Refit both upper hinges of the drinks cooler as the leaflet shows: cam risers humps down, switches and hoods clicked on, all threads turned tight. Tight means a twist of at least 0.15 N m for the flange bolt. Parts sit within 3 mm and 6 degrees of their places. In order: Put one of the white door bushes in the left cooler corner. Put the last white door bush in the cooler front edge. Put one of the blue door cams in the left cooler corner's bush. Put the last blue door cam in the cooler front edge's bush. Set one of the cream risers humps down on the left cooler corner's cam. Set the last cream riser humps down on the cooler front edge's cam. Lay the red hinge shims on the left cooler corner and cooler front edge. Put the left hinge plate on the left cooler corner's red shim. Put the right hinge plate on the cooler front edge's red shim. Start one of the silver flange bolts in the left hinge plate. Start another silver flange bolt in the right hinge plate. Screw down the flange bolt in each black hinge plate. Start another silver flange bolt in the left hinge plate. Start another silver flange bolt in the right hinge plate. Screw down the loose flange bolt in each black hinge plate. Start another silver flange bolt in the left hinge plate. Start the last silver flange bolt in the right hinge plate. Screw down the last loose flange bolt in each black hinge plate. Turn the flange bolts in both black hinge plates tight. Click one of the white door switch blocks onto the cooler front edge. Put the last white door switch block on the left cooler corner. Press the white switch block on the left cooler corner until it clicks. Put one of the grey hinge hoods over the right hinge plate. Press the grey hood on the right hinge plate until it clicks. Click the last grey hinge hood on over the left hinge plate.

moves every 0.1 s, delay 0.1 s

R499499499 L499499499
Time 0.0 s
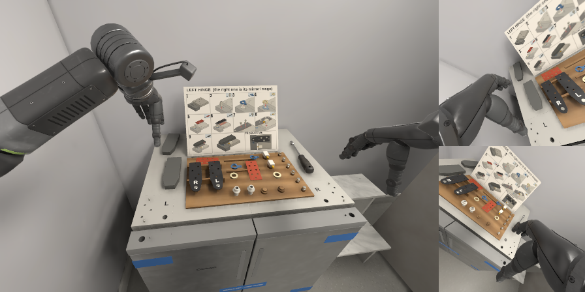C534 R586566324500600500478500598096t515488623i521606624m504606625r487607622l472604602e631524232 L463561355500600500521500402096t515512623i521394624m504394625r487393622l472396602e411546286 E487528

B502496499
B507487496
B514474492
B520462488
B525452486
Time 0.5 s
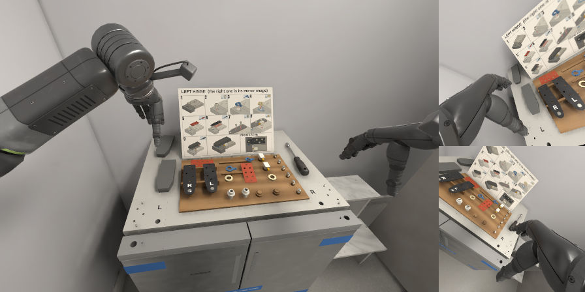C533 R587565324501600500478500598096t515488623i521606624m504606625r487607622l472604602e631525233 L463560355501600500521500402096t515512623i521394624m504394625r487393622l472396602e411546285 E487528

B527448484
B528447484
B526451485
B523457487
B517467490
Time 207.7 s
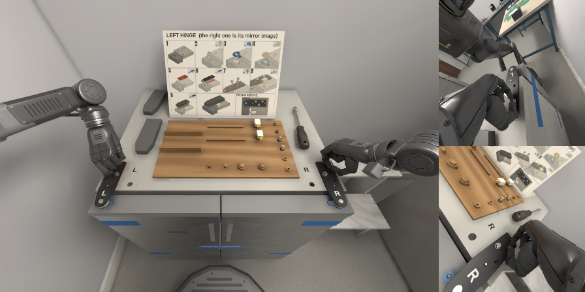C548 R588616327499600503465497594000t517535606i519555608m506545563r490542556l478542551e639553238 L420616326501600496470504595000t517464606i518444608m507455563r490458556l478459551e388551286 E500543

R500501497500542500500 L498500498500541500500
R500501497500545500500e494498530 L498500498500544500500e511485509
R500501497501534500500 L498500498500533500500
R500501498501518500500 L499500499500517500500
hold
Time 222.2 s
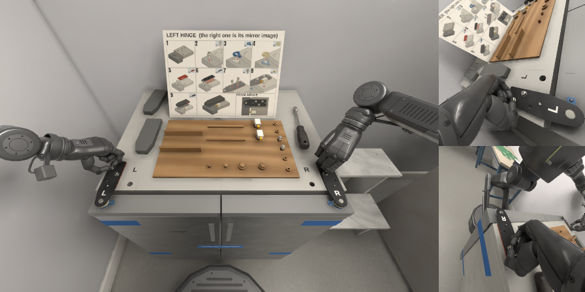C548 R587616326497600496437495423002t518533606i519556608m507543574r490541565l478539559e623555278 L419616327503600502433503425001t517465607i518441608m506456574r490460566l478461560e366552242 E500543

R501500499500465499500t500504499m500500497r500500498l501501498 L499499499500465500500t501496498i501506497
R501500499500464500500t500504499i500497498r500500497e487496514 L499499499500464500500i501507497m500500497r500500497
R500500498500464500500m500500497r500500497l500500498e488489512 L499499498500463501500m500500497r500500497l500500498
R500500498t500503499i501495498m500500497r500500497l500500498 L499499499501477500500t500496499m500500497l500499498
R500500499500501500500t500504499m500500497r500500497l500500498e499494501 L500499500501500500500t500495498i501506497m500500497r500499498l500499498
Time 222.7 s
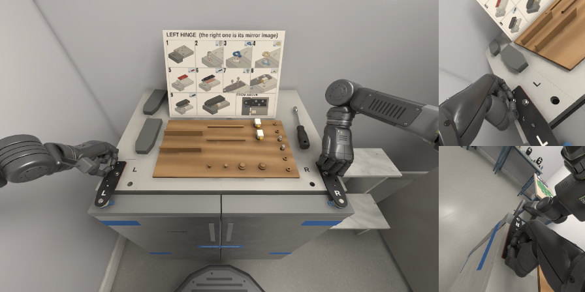C548 R587616325500600496499496400000t518535606i519555607m507544570r490541562l479540557e615552287 L419616327500600503493503400000t518464605i519443607m507456569r490460561l479461556e366552242 E500543

R501500500500521500500i501495498m500500497l501501498e505499495 L500500499500520500500t500493497i501507497m500500497r500499498l501499498
R500500500500531500500t500505498i501494497r500501498l501501498 L500500500500530500500m500500497r500499498l500499498
R500500500500535500500t501506498m500501498l500501498 L500500500500534500500t500492497i501508496m500500497r500499498l500499498
R500501500500536500500t501506497i501493496r500501498 L500500500500535500500t501492496i502509495m500499498r500499498l500499498
R501501500500536500500t501507497m500501498e516501481 L500500500500535500500m500499498r500499498
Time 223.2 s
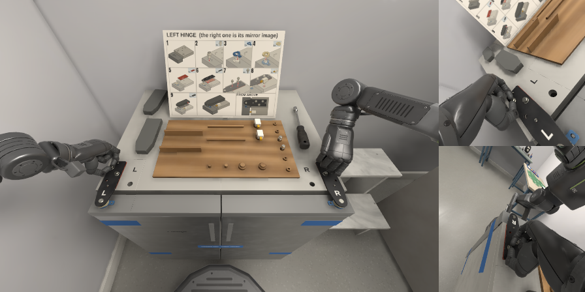C548 R587616325499600496466496406000t517535606i519555608m507544567r490541560l479541554e618552284 L419616327502600503461504408000t518464606i519444608m507456565r490459559l479459553e365553240 E500543

R501500500500537500500 L500500500500536500500
R501500500500537500500t502508496i502491495m500500498r500501498l500501499 L501500499500537500500e503496519
R501500500500541500500 L501500499500540500500t500492496m500500499r499499499l500499499
R502500500500546500500 L501500499500546500500
R502501499500552500500 L501500498500551499500e513496542
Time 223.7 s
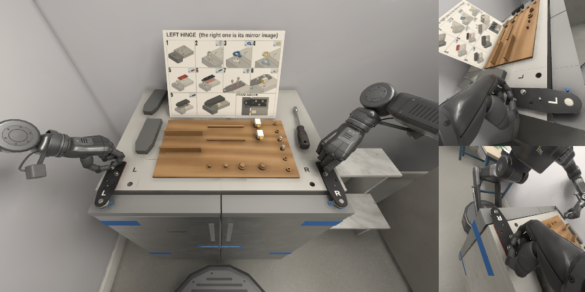C548 R587616326497600497413496451000t517535606i520555608m507545564r490543557l478542552e629553269 L419616327503600501411503455000t519463606i519443608m507455563r490458557l478458551e368551251 E500543

R503501499500557500500 L501500498500557499500
R503501498500558500500t501509496m500500499r500501499l500500499 L501500497500558500500
R502501498500556500500 L501500497500556500500e526499550
R502500497500552500500 L500500497499551500500
R502500497501546501500 L499500497499546500500
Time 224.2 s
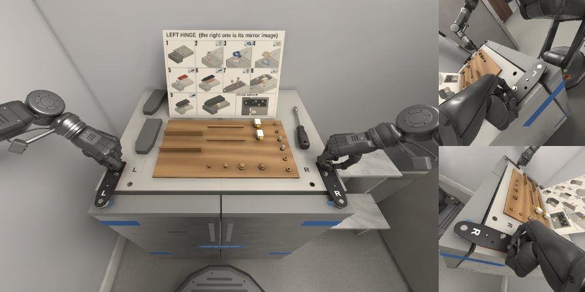C548 R587616327497600500406497533000t517535606i520555608m507545563r490543556l478542551e637553250 L420616327504600499408504538000t518463606i519443608m507455563r489457556l478458551e376550270 E500543

R501501497501541501500 L499500497499541500500e521499527
R500501497500538500500 L499500497500538500500
R500501497500537500500 L498500497500536501500
R500501496500537500500 L498500497500536501500e516496517
R500501496500536500500 L498500498500536500500
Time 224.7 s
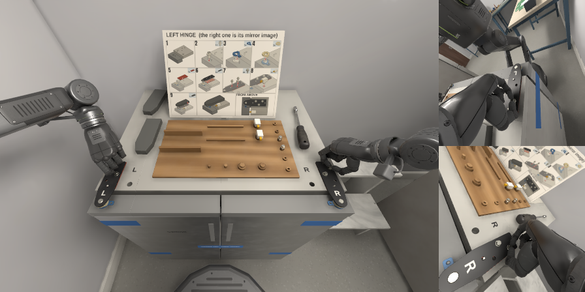C548 R588616326499600503456497590000t517535606i520556608m507545563r490543556l478542551e639553237 L420616326502600496461504592000t517464606i519444608m507455563r489457556l478458551e387549285 E500543

R499501496500537500500 L498500498500537500500
R499501497500541500500 L498500498500540500500
R499501497500545501500e495498528 L497500498500544501500e510492508
R499500497501539500500 L497500498500539500500
R499500498501522500500 L498500499500522500500
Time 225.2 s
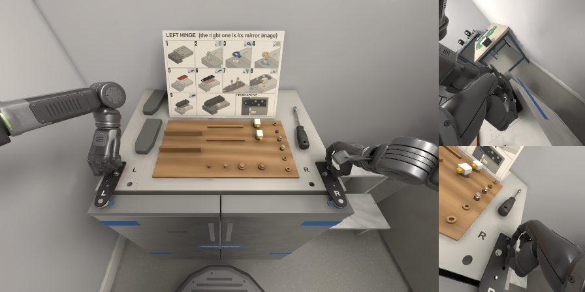C548 R588616326500600503523496597000t517535606i520556608m507545563r490543556l478542551e637553246 L420616326499600496528504596000t517464606i519444608m507455563r489457556l478458551e393547290 E500543

R498500498500508500500 L498500499
hold
hold
R498499499t502507497i501492496 L498499499t502493496i501507496
R498499499500497500500t501503499i500497499 L498498499500496500500t501497499i500503499
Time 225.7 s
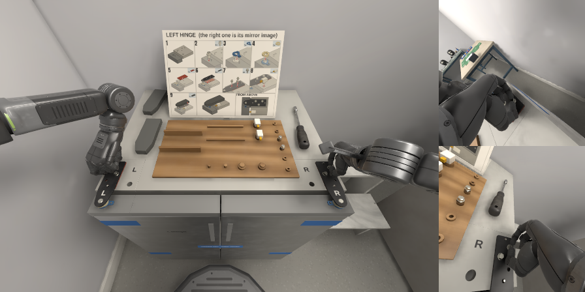C548 R588616326501600504534496594000t517535606i520556608m507545563r490543556l478542551e637553248 L420616326498600496540504592000t517464606i520444608m507455563r489457556l478458551e393546290 E500543

R498498499500482500500t500499500i500501500 L498498499500481500500t500501500i500499500
R498499499500465500500 L498498500500464500500t500501500
R498499499500457500500t500497500i500502500 L499499500500456500500t500502500i500497500e491505492
R499499499500458501500t500497500i500503500 L500499500500458500500t500503501i500497500
R499498500500462501500t500496500i500504500 L500499500500462500500t500505502i500496500
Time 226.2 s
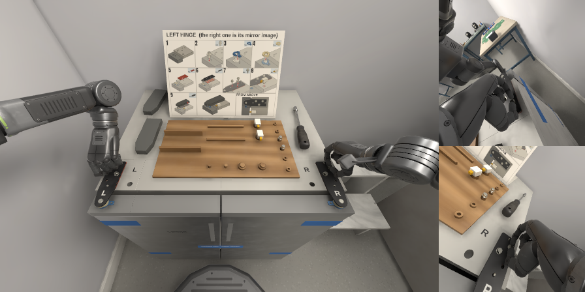C548 R588616326500600503482497598003t518533606i520558608m507545563r490543556l478542551e639553238 L420615326500600495488505599003t517466606i519442608m507455563r489457556l478458551e390549287 E500543

R500498501501464501500t500499500 L500499501500464500500t500502500i499496500m500501503r500501502l500501502
R500498501501464500500i499503500m500499504r500498503l501498502 L499499500500464500500m500501506r501503504l500501503e485501484
R500498500501464500500m500500506r500499503l500499503 L499499500501464500500m500500507r500502506l501502505
R499498500500463500500i498501500m499500506r500498506l501498505 L499499500501464500500m500500506r500501504l500501503
R498499499500461501500m499500506r500499504l500500504 L500500500500462500500i499500500m500500506l501502504
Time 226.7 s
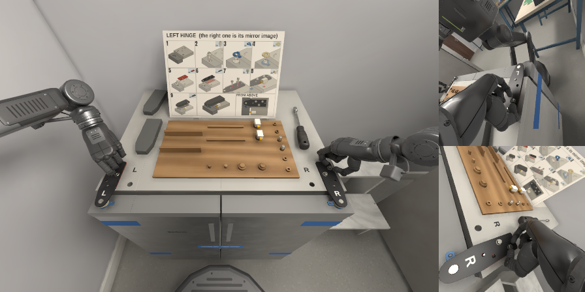C548 R588616326498600502429497570006t518532606i519562608m507544568r490542559l478540554e639553241 L420616327502600496431504573007t517468606i518438608m507456570r490460562l478460556e382550279 E500543

R497499500500456501500t500499501m500499505 L499499500500457500500t501500500r500500502e478500469
R497499499500451501500m500500502r500500502l500500502 L499499500501452500500l501501503
R498499499500445500500m500500502r500500502 L498499500501446500500r500500502
R498499499501440500500t500501500i500499500m500500502r500499504l501499503 L498500500501441500500t500499500i500501500r500500503l500500502e476500448
R498500498501443500500t500505500i501495500 L498500499501443499500t500495500i501505500
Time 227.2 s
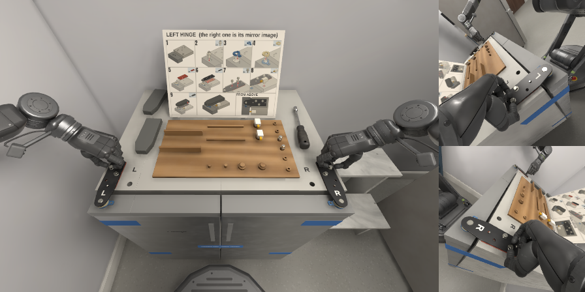C549 R587615326496600499400496501006t517531607i518563608m506543573r490541563l478540558e635554255 L420616327503600499400503505007t518468606i518438608m507456574r490460564l479461559e373550264 E500543

R498500498500449500500 L499500498501449499500
R500501498499454500500i501495500e477500538 L499500498500455500500i501505500
R500501498499458500500t500498500i500495500 L499500499500459500500i500500499
R499500498500462499500i500495500 L499500499501462500500t500503500i500502499
R499500498501465499500t500499499i500499499 L500499498501465500500t501499498i501505497m500500499r500500499l501500498
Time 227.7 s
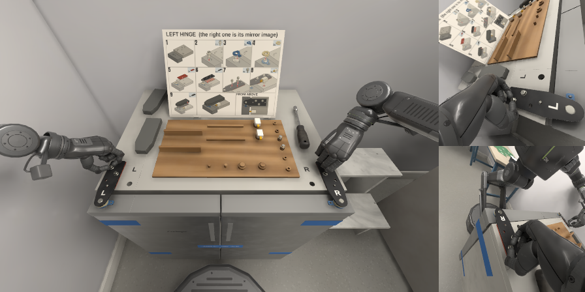C549 R587615325496600496433495426001t518534607i519556608m506543574r490540566l479539560e624554276 L419616327503600502429503430000t517464606i519441608m507456574r490460566l478461560e366551244 E500543

R500500499501465499500t500504497i501497497m500500498r500500498l500500498e484497519 L500499498500465500500t501495497i501508496m500500497r500500497l501500497
R501500499500465499500t500504498m500500497r500500497 L500499498500465500500t501493496i502509495
R501499499500464499500t500504499i500496499l500500497 L499500498500463500500m500500497r500500497l501500497
R501500498500464500500i500495498m500500497r500500497e488491513 L499500498500463500500t501493497i502509496m500500497r500500497
R500500499500479500500m500500497r500500497l501501497 L500499499m500500497l501499497
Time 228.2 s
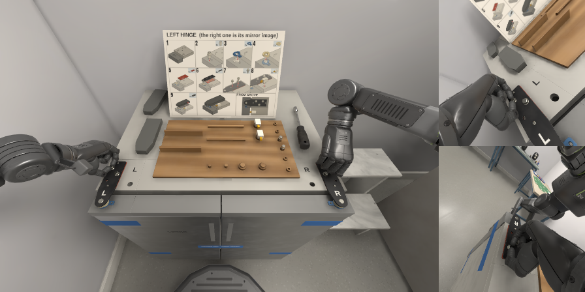C548 R587616325500600496494496400000t518535606i519555608m507543571r490540563l478539557e616553286 L419616327501600504489504401000t518464605i520443607m507456570r490460562l479461556e366552241 E500543

R500500499500501499500t500504498i501495497m500500497r500500497e498493502 L500499500500501500500m500500497r500500497
R500500500500521500500t500505498m500500497r500500497l501501498e505498494 L500500500500520500500m500500497l500500498
R501500500500531500500i501494497m500500497r500500497l500500498 L501500499500530500500m500500497r500499497l500500498
R501500500500535500500m500500497l500500498 L501500499500534500500
R501500501500536500500t501506497m500500497r500501498l500500498 L501500499500535500500m500500497r500499498l500499498
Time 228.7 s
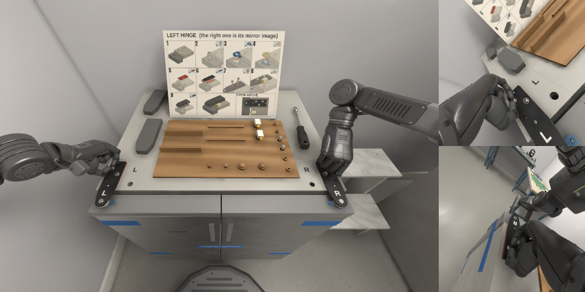C548 R587616325499600496472496404000t517535606i519555608m507543567r490540559l479540554e617551285 L419616327502600504467504406000t518464606i520444608m507456566r490460559l479460553e365552240 E500543

R501500500500536500500t502507497i502493496l500501498 L500500499500535500500
R501501500501536500500t502509496i502491495m500501498 L500500499500536500500
R501500500501537500500r499501499 L501500499500537500500m500499499r500499499l500499499
R502500499500541500500i501490495l500501499 L500500499500541500500
R502501499500549500500m500501499r499501499e524499462 L501500498500549500500
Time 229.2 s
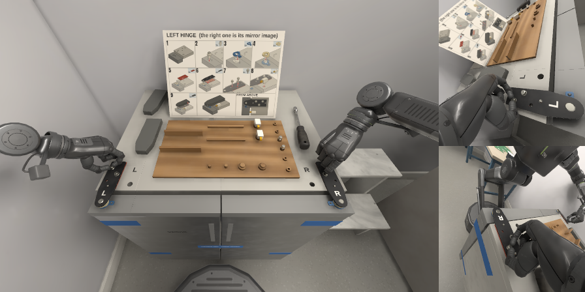C548 R587616326497600498417496445000t518535606i520555608m507544563r490541557l478541551e627554272 L419616327503600502414504449000t518464605i520443608m507455563r490459557l478459551e367552247 E500543

R503501499500556500500 L501500498500556500500r499499499l500499500
R503501498500559500500 L501500497500560500500
R503501498500558500500r500501499 L500500497500558500500
R502501497500555500500 L500500497499555500500
R502501497501550500500 L499500497499550500500e526499543
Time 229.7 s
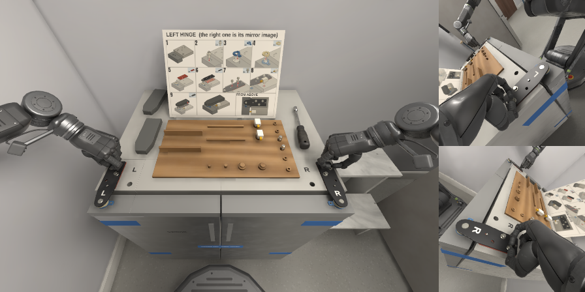C549 R587615327497600500407497537000t517535606i522554608m507545563r490542556l478542551e637553249 L420616327504600499409504541000t517463605i520443608m507455563r490458556l478458551e376553270 E500543

R501501496501544500500 L499500497499545500500
R501501496501540500500 L498500497500540500500e521494528
R500501496500537501500 L498501497500537501500
R500501496500536501500 L497501497500536501500
R499501496500536500500t503509495r500501500 L497500497499536501500
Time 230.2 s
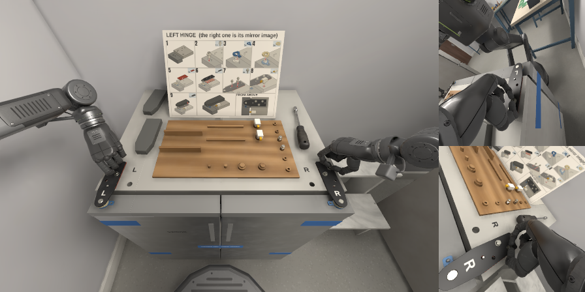C548 R588616327498600503448496585000t517535606i522555608m507545563r490543556l478542551e639553239 L420616326502600497452504587000t517464606i520444608m507455563r490458556l478458551e384551282 E500543

R499501496500536499500 L497500497499536501500t503493496r500499500e514496514
R499501496500537499500 L497500498500538501500
R498501496500541500500 L497500498500542500500
R498501496500545500500e494497530 L496500498500545500500e511489510
R498500497500536500500 L496500498500535501500e509484507
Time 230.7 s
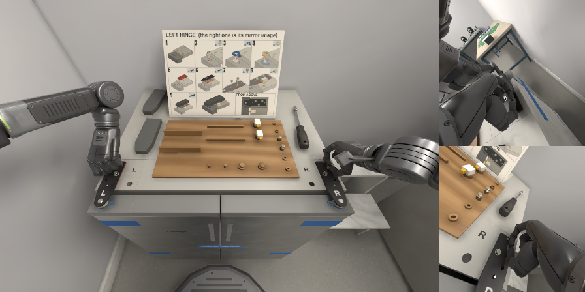C548 R588616326500600504519497598000t518535606i522555608m507545563r490543556l478542551e638553244 L420616326500600496524504597000t517464605i520444608m507455563r490457556l478458551e391549289 E500543

R498500498501519499500 L497500499500518501500e505487503
hold
hold
Rt503509496
R498499498t502505498i499495497 L497499500t501496499i500504498
R498499498499497500500t500499500i500500501 L497498500500497500500t500501500i500499500
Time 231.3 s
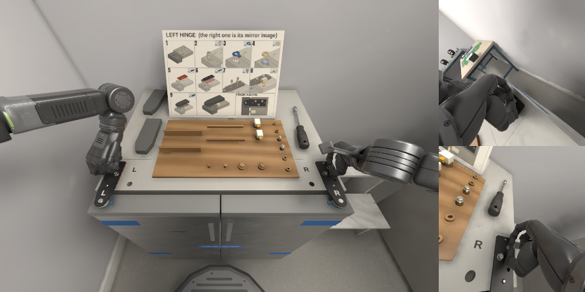C548 R589616326501600504535495594000t518535606i522554608m507545563r490543556l478542551e637553248 L420616326498600496539504592000t517465606i520444608m507455563r490457556l478458551e393545290 E500543

R497499499499481500500i500501500 L497498500500482500500
R497499499499464500500t500498500i501502500 L498499500500464501500t500502500i500498500
R499499499500456500500t500497500i501503500 L500499500500456501500t500504500i499494500m500501502r500501502l500501501
R500498499501458501500t500496500i500505500m500500501r500499501l500500501 L500498500500458500500m500501506r500503503l501502503e489504490
R500498500501461501500i499506500m500499503r500499502 L500498500500461500500t500502501i498496500r500502506l501502506
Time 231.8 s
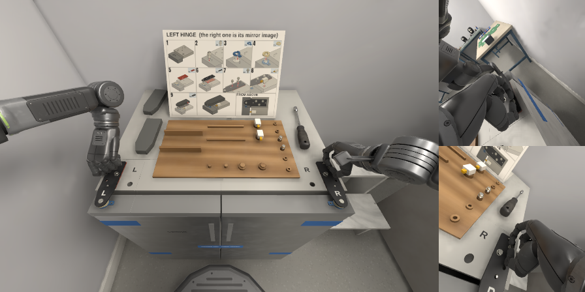C548 R588616326500600502489498599003t518533606i523557608m507545563r490543556l478542551e639553238 L420615326499600495494505600005t517468606i520441608m507456564r490458557l478458552e390548287 E500543

R499498501501463501500t500499500i498505500m500499506r500500504l501497503 L499499501500463500500i499498500m500500506r500501505l500501504
R499498501501463500500t500501500i498503500m500500506r500499504l500498503 L499500500500464500500i499499500m499500506e484501482
R499498500501463500500i497501499m500500506l501498506 L499499500501464500500r500500502l500500502
R499498499500463500500m500499505r500497504 L500499500501464500500m500500503r500500502
R498499499500461501500i498500500m500499504r500498504 L500499500500462499500m500500502r500500502
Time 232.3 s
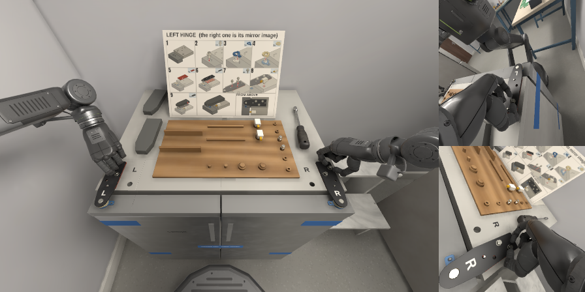C548 R588615326498600502436497577007t518532606i520563608m507545570r490542561l478539555e639553239 L420615326502600496439504579007t517469607i518437608m506456573r490459563l478460557e384549281 E500543

R498499500500455501500l500500502 L499499500500457499500r500500502l501500501e477500466
R498498500501450501500r500500502l500500502 L498499500500452500500r500500502l501500501
R497499499501445500500m500500501r500500502 L498500499501446500500
R497500498500441500500t500501501i500498500 L498501499501441500500t500498500i500502500l500501501
R498500498500443500500t500505500i500495500 L498500499501443500500t500495500i500505500e480502448
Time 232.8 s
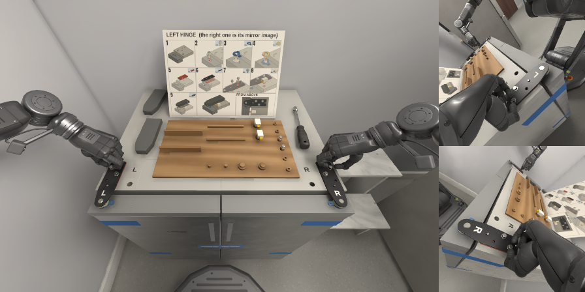C548 R587615326496600500400496498006t518532606i518563608m507543574r490540565l478539560e633554261 L419616327504600499400504503007t517469607i518437608m506457574r490460566l479460559e370550258 E500543

R499500498500450500500i500495500 L499499499501450500500
R500501498500455500500i500495500r500501500e477499538 L500500498500455500500i500505500
R499501498500459499500t500498500i501495500 L500500498500459500500i500500499
R499500498500462499500i501495500 L499499498500463499500t500501500i500499500
R499500498500464499500t499500499i500499499 L499500498500465499500t501500498i501503498m500500499r500500499
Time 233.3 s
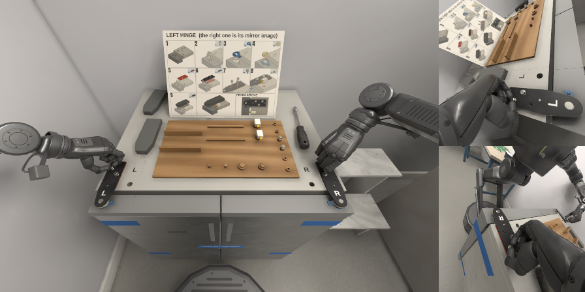C548 R587616326497600497433495426001t518534607i519556608m507543574r490540566l478539560e622555278 L419616327502600502430503429000t517464607i518441608m506457574r490460566l478461559e365552242 E500543

R500500498500465499500t500504498i500498498m500500498r500500499l501500498e484497519 L500499499500465500500t501496497i501507497m500500497r500500497l501499498
R501500499500465499500m500500497r500500497 L500499499500465501500t501493495i501510495
R501499499500465499500t501504498i501496498l501500497 L499499499500464501500t501494497i501508496m500500497r500500497l501499497
R501500498500465500500t500503499m500500497r500500497e489491512 L499499498501464500500t501493497i502509496m500500497r500500497
Rt500504499i501495498m500500497r500500497l500500498 L499499499m500500497l500500498
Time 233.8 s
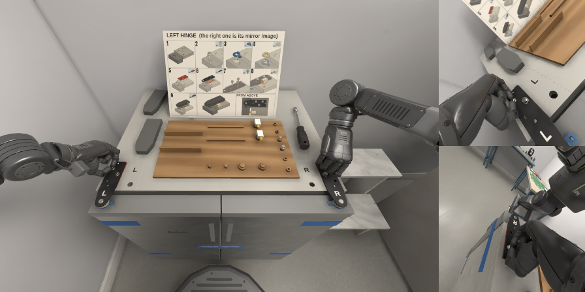C548 R587616325500600496488496401000t518535606i519555607m507543571r490540563l479539557e616553286 L419616327501600503483503402000t518464605i519443607m506456571r490460563l479460557e366552241 E500543

R501500499500502500500m500500497r500500497l500500498 L500499500501501500500m500500497r500500497l500500498
R500500500500521500500m500500497r500500497l500500498e505498494 L500499500500521500500m500500497l500500498
R500500500500531500500m500500497r500500497l501501498 L500500500499531500500
R500500500500536500500i501495497m500500497l501501498 L501500500500535500500m500500497r500499497l500499498
R501500500500537500500t501506497i501494496m500500497r500501498l500501498 L501500500500536500500
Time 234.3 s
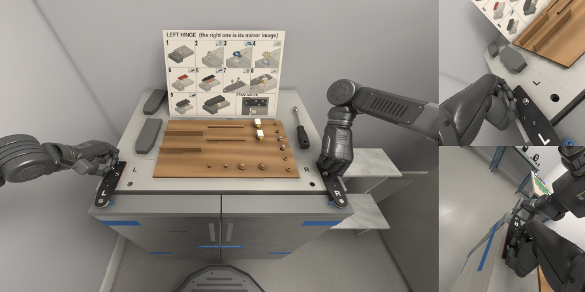C548 R587616325499600496471495404000t517535606i519555608m507544567r490540559l479540554e618552283 L419616327501600503466503406000t518464606i520443608m506456566r490460560l479460554e365552240 E500543

R501500500500537500500t501507497i501493496l500500498 L500500500500536499500
R501500500500536500500t501508496i501492495m500501498r499501498l500501498 L500500499500536499500m500499498r500499498l500499498
R501500500500537500500t501509496i502491495 L500500499501537499500
R501500500501542500500r499501499l500501499 L501500499501542500500
R502500500501548500500m500501499r500502499 L501500499500548500500m500499499r500498499e509504534
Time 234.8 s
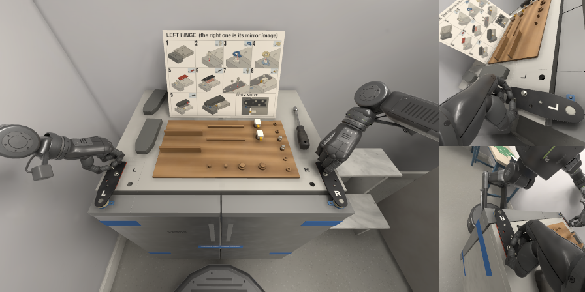C548 R587616326497600496424496435000t517535606i519555608m507544564r490541557l479541552e625554275 L419616327503600502422503438000t518463605i520443608m506456563r490458556l478458551e366552244 E500543

R502500499500554500500 L501500498500554499500
R503500498500558500500e524496448 L501500498500558499500
R502500498500558500500 L500499497500558499500
R502500497500554500500 L500499497500555499500
R502500497500550500500 L499500497500550499500e525499542
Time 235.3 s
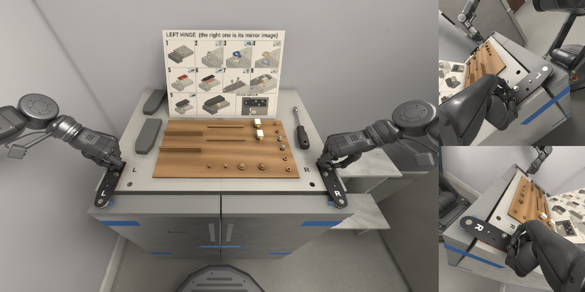C549 R587616326497600500402497520000t517535606i520555608m507545563r490543556l478541551e636553253 L420616327503600499403503524000t517463606i519443608m506455563r490457556l478458551e373553265 E500543

R501500497501544500500 L499500498500545499500
R501500497501540500500 L498500497500540500500e521495529
R500500496500537500500 L498500498500537500500
R500500496500536500500 L498500498500536500500
R499500496500536500500 L498500498500536500500e515497516
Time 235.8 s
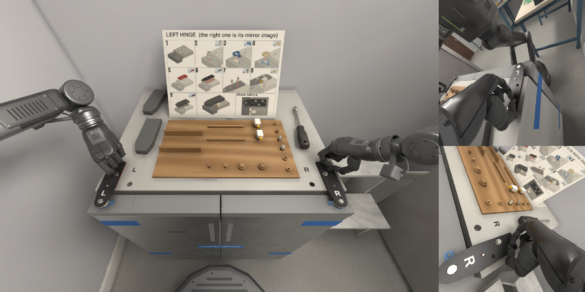C549 R588616326498600502442497582000t517535606i520555608m507545563r490543556l478541551e639553239 L420616326502600496446504584000t516464606i520443608m506455563r490456556l478458551e384552281 E500543

R499500496500536500500 L498500498500536500500
R499501497500538500500 L498500498500538499500
R498500497500541500500 L498500498500542499500t504492496e512492511
R498500497501545500500 L497500498500544499500e510484508
R498500497501536499500 L497500498500535500500
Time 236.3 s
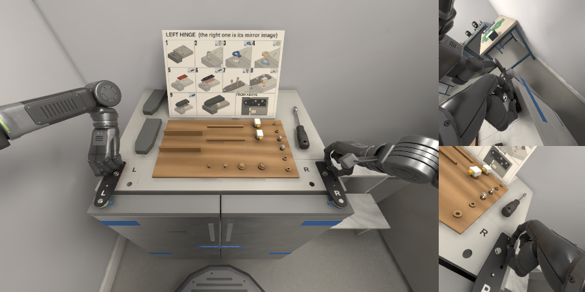C548 R588616326500600503511497599000t517536606i520556608m507545563r490543556l478541551e638554244 L420616326499600496516504599000t516464606i520444608m506455563r490456556l478458551e392549289 E500543

R498500498501518499500t502508495 L497500499499518500500
hold
hold
Rt502508496
R498499499t501504498i500496497 L498499499t501496498i500504498
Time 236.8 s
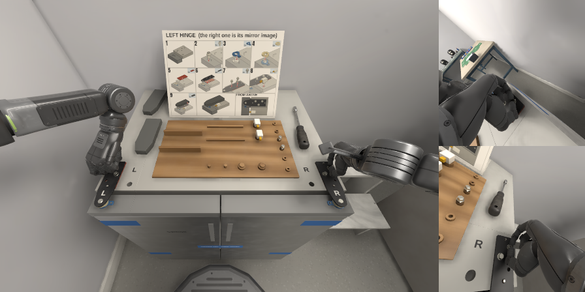C548 R588616326501600504535496594000t518535606i520555608m507545563r490543556l478541551e637554248 L420616326497600496539505592000t517465606i520444608m506455563r490456556l478458551e393548290 E500543

R498498499499497500500t499500500i500500501 L498499499500497499500t500501500i500499500
R498498499499482500500t500499500i500501500 L498498500501481499500
R498498499500465500500t500498500i500502500 L499498500501464499500t500502500i500497500e494502495
R499498499500457500500t500497501i500503500 L500498500500456499500t500503500i500495500m500500501r500501501l500500501
R499498500501458501500t500496500i500504500 L500499500500458500500i499495500m500501505r500502504l500502504
R500498501501461501500t500498500i500504500 L500499501500462500500t501502500i499496500m500502507r500501503l500501503
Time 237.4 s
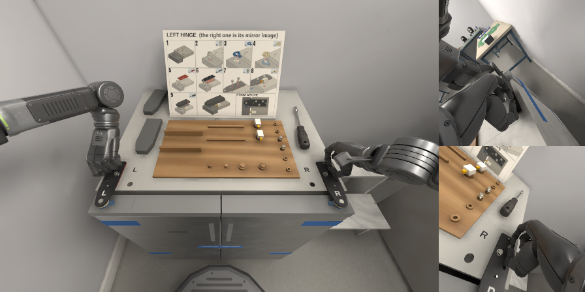C548 R588616326500600502489498599004t518533606i520558608m507545563r490543556l478541551e639554238 L420615326500600495493504600005t517467606i519441607m506455563r490457556l478458551e390549287 E500543

R500498501501463500500i499504500m500499505r500498503l500500503 L500500501500463500500m500502507r500502506l501502505e486502485
R500498500501464500500i498502500m500498507r500498506l500499503 L500499501500464499500i499499500m500500506r500501504l501500503
R499498500500463500500m500498507r500499504l501498506 L499499500501464499500m500500505r500500504l500500503
R499499500500463500500m499500506r500500503l500499503 L499499500501464500500r499500503l500500502e481500476
R498499499500461501500m499500505r500500502l500500503e496497524 L499499500500462500500
